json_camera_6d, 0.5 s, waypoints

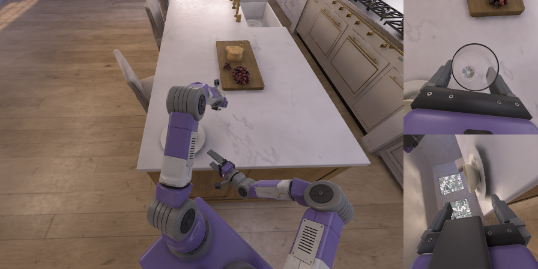R 50 122 868, -65 -49 59, 14 68 72, 94. L 94 -178 989, 18 -5 98, 96 23 -16, 78. Camera 1816, 0 -56 -83
{"right": {"position": [0.050, 0.122, 0.868], "rotation": [0.748, -0.551, 0.369, 0.143, 0.677, 0.722], "gripper": 0.094}, "left": {"position": [0.094, -0.178, 0.989], "rotation": [0.221, -0.971, -0.089, 0.959, 0.233, -0.163], "gripper": 0.078}}

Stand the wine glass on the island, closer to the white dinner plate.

{"right": {"position": [0.050, 0.122, 0.868], "rotation": [0.749, -0.551, 0.369, 0.144, 0.678, 0.721], "gripper": 0.094}, "left": {"position": [0.105, -0.145, 0.999], "rotation": [0.243, -0.966, -0.091, 0.952, 0.255, -0.171], "gripper": 0.073}}
